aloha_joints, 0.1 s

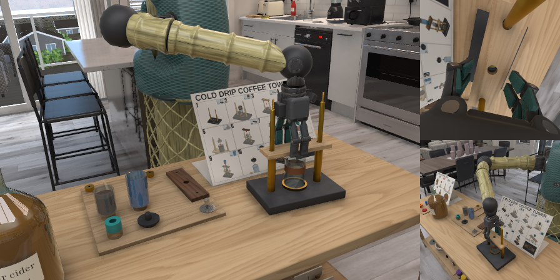R joints 101 38 69 86 101 78 -28, 851 -202 159, -1 1 -100, 96 -29 -1, 74. Torso joints 589. Camera 1494 -893 571, -77 51 -38, 56 82 -5
[1.769, 0.656, 1.212, 1.494, 1.764, 1.354, -0.490, 0.66, 0.589]

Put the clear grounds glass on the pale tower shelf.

[1.782, 0.658, 1.216, 1.497, 1.772, 1.365, -0.489, 0.66, 0.590]
